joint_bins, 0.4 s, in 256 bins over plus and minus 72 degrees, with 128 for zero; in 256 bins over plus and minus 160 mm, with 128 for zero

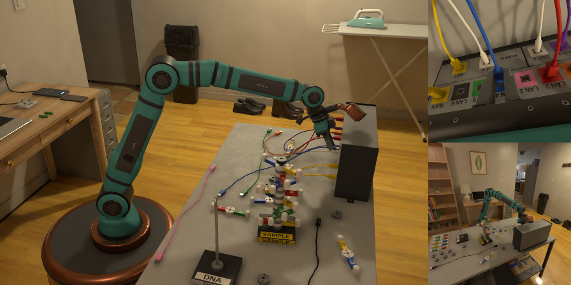R joints -20 20 85 -11 51 25, 902 271 121, 44 0 -90, -1 100 0, 15. Base. Camera 917 -1151 897, -29 82 -49, 95 32 -2

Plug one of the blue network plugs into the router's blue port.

129 130 125 128 129 127 0 128 128 128
